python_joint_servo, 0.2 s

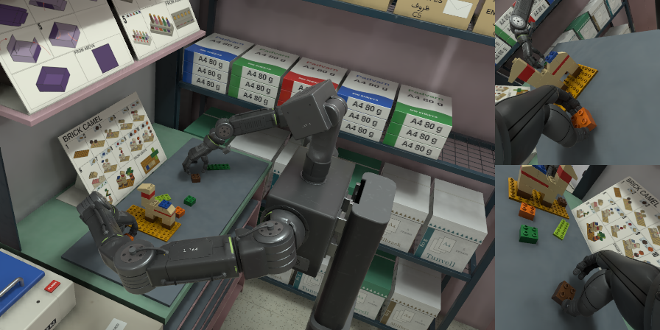R joints 91 70 -110 98 100 -35 -20, 524 -310 59, 0 0 -100, 76 65 0, 44, tips 12 11 104, 20 67 105, 5 68 105, -8 34 55, -18 33 50. L joints 72 31 -82 68 112 -70 -75, 550 100 37, 0 0 -100, 23 97 0, 25, tips 13 -22 104, 19 -60 105, 5 -60 104, -8 -33 52, -18 -33 47. Torso joints 740. Base. Camera -49 920 1024, 24 -80 -56, -92 -38 14
right.servo_j([1.591, 1.220, -1.925, 1.716, 1.747, -0.614, -0.344])
right.gripper.move(0.044)
right.move_thumb(0.012, 0.011, 0.104)
right.move_index(0.020, 0.067, 0.105)
right.move_middle(0.005, 0.068, 0.105)
right.move_ring(-0.008, 0.034, 0.055)
right.move_little(-0.018, 0.033, 0.050)
left.servo_j([1.257, 0.542, -1.438, 1.194, 1.960, -1.219, -1.310])
left.gripper.move(0.025)
left.move_thumb(0.013, -0.022, 0.104)
left.move_index(0.019, -0.060, 0.105)
left.move_middle(0.005, -0.060, 0.104)
left.move_ring(-0.008, -0.033, 0.052)
left.move_little(-0.018, -0.033, 0.047)
torso.move(0.740)
base.move(0.000, 0.000, 0.000)

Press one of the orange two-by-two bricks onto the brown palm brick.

right.servo_j([1.590, 1.220, -1.924, 1.715, 1.748, -0.614, -0.346])
right.move_index(0.020, 0.068, 0.105)
right.move_little(-0.018, 0.033, 0.049)
left.servo_j([1.304, 0.474, -1.427, 1.135, 1.951, -1.216, -1.217])
left.gripper.move(0.011)
left.move_thumb(0.018, -0.056, 0.088)
left.move_index(0.017, -0.042, 0.099)
left.move_middle(0.005, -0.043, 0.097)
left.move_ring(-0.009, -0.033, 0.050)
left.move_little(-0.018, -0.033, 0.045)
